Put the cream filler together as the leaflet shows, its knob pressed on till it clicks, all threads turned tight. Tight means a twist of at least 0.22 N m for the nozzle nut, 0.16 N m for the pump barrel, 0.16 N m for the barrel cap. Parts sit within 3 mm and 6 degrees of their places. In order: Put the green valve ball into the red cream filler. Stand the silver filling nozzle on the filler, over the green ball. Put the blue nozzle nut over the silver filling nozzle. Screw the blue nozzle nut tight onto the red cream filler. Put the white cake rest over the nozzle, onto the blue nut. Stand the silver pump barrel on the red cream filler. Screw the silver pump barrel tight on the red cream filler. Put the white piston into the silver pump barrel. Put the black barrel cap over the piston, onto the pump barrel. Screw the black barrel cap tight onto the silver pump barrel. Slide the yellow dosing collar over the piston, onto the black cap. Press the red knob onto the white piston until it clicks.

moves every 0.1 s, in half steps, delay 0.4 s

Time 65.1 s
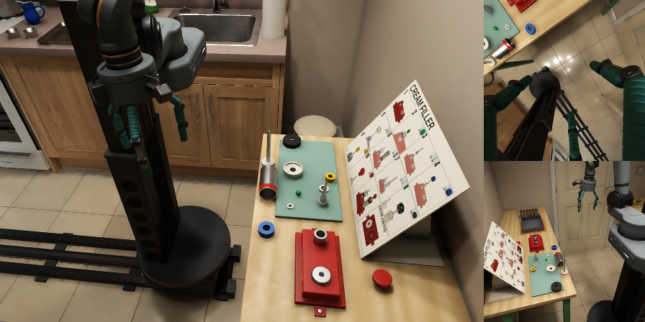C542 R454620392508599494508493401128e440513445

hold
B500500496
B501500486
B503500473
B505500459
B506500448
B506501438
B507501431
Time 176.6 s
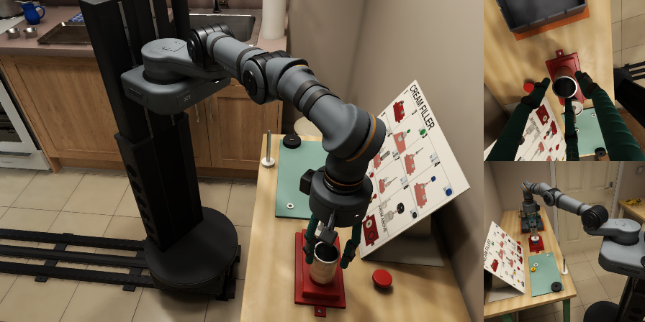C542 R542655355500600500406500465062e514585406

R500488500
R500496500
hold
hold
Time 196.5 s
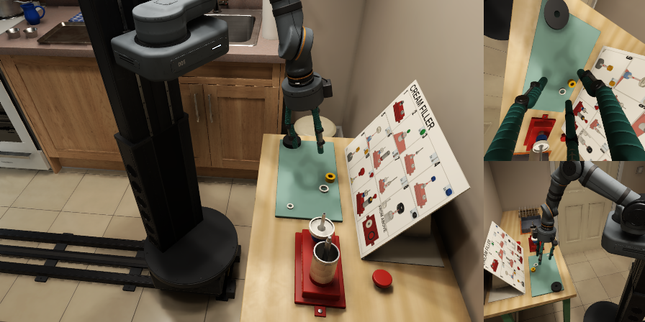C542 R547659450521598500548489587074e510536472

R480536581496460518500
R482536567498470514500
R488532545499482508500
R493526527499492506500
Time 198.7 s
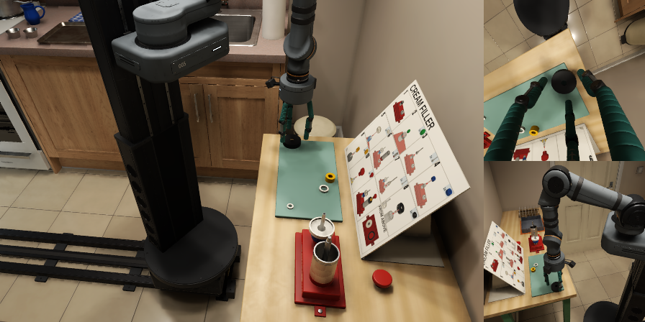C542 R539677483500600500483500599074e532545487

hold
hold
R500500500500500500479
hold
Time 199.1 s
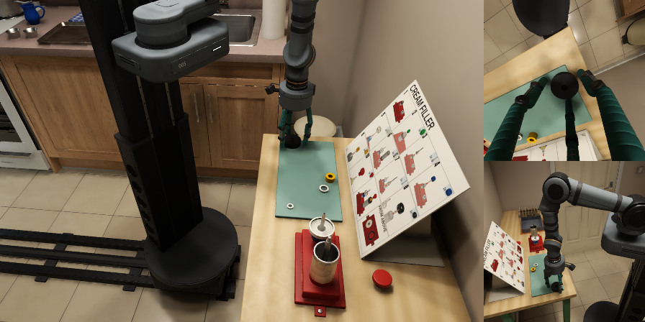C542 R539683483499600500483500599074e533550486

hold
hold
hold
hold
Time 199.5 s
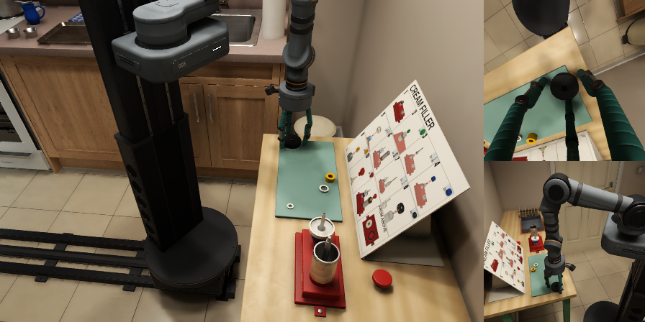C542 R539683483500600500483500599073e532551486

hold
R500494500
R500484500
R500470500
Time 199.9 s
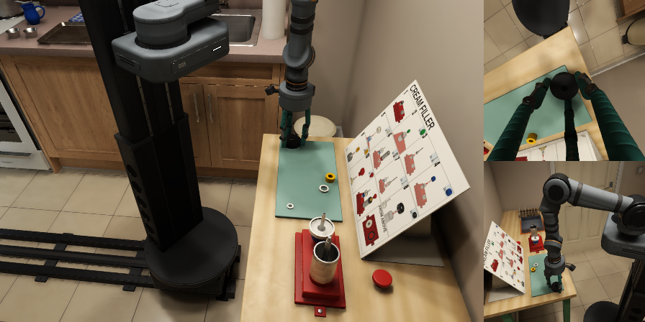C542 R539683483500600500483500599059e532551486

R500462500
R500468500
R500478500
R500490500
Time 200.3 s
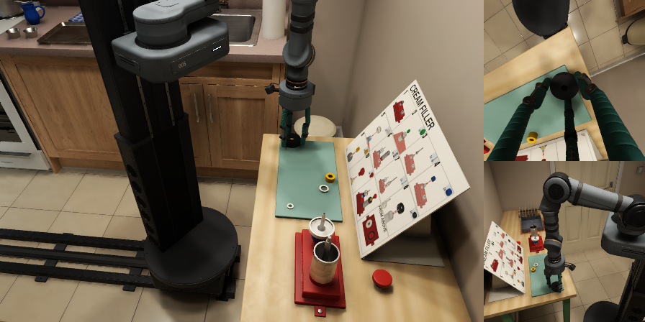C542 R539682483500600500483500599058e532549487

hold
R500500500
hold
hold
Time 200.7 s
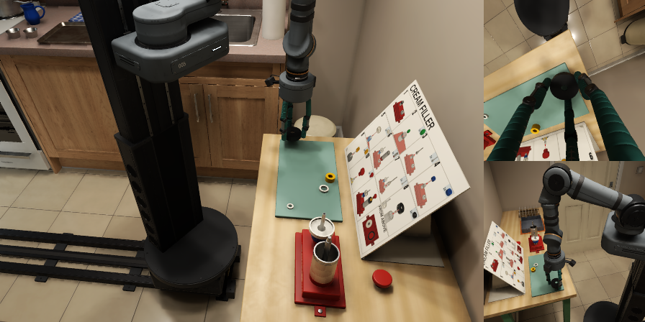C542 R539675483500600500483500599058e532542487

R502498499
R502494496
R503488488502498499500
R507482475502498496500
R511476457504496492500
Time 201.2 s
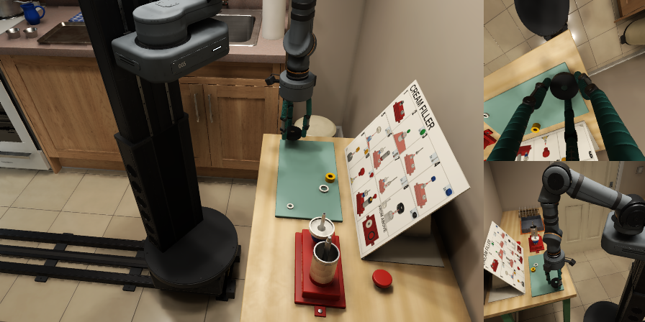C542 R539674483500600500483500599058e532542486

R514472441505492489500
R518470423506488484500
R523468409506486478500e443496445
R521466403502486476500e452498441
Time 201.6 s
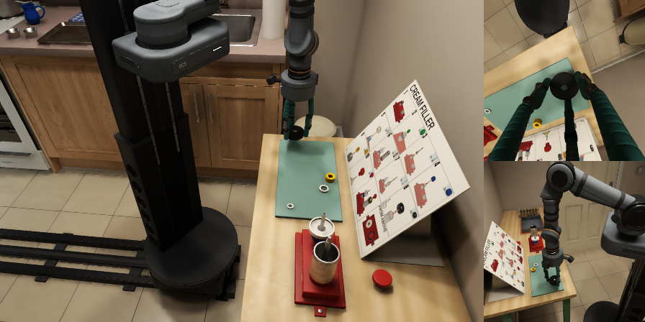C542 R540671479502600501482499598058e528540486

R519466400498484477500
R516466399494482482500
R516462399492482489500
R514462396490482493500
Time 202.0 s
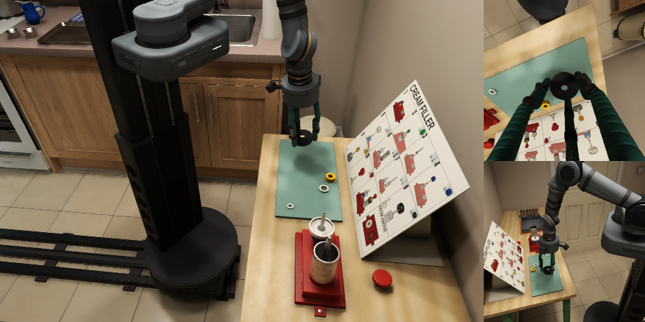C542 R545664462514599506473498596058e516539477

R511464396489480495500
R508462395488480497500
R506460399486480498500
R505460400486480498500
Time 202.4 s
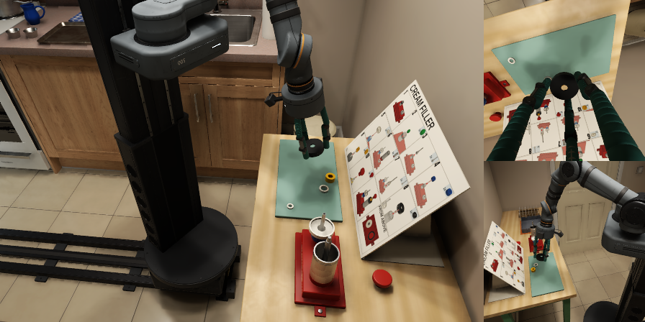C542 R548657441525597505461505592058e509539466

R502462397486480498500
R501462396489480498500
R500462397489482498500
R495464397490482503500
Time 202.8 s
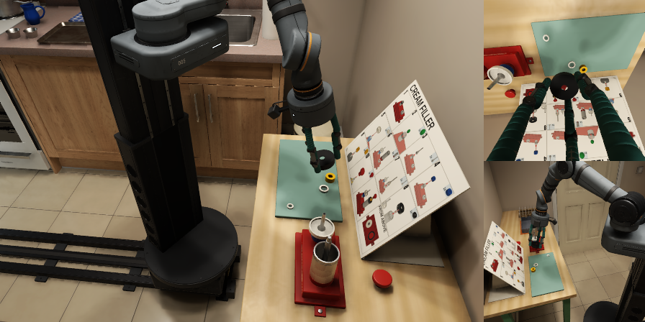C542 R550648418526596501448514584058e508538457

R494466399490482507500
R491468398492484513500
R486472399496484518500e517522424
R484478403499486523500e521534416
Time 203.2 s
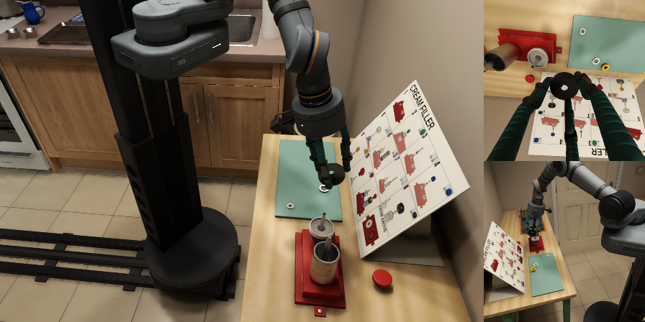C542 R550640396527596497436520574058e509538445

R479486409502488523500
R479496419502490520500
R478510432503492515500
R484518454501494509500
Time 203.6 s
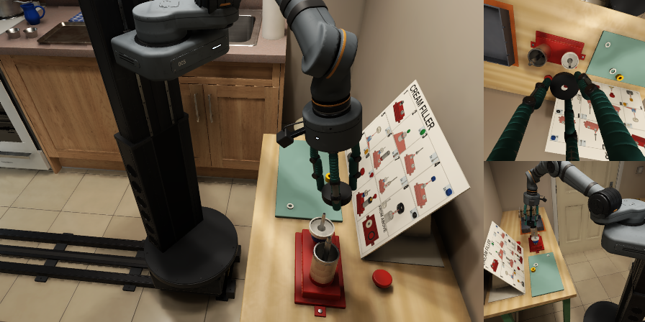C542 R547634374516599496425514564058e512541430

R491520474501496504500
R497514490
R499508496
hold
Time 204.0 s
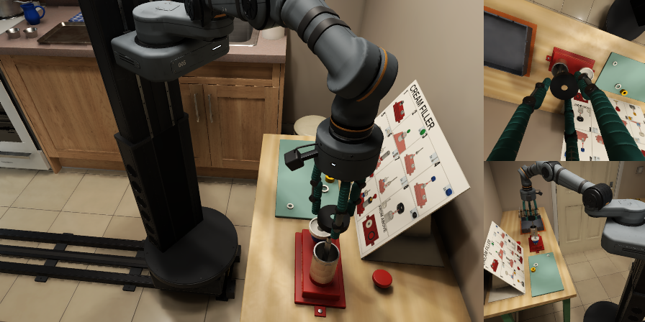C542 R542634357501600500419501559058e514550411

R500502500
hold
hold
hold
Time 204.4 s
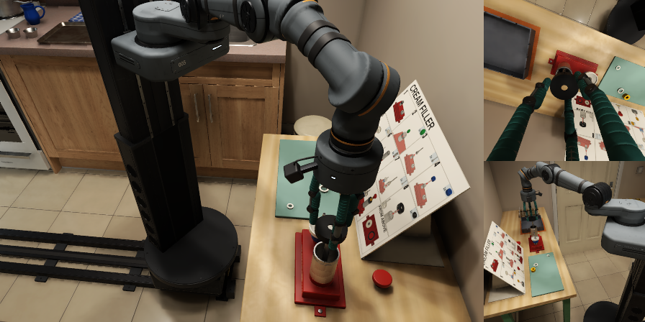C542 R542637355500600500418500558058e513554406

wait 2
R500508497
R500516497
R500520497
R502520499
R501526502
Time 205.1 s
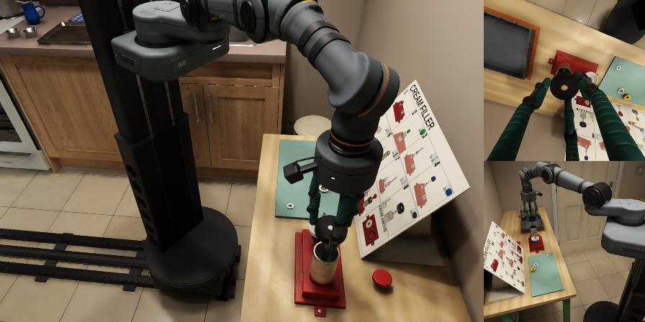C542 R542637355500600500418500558058e513554406

R501536502
R500542500
R500544497
R500536497
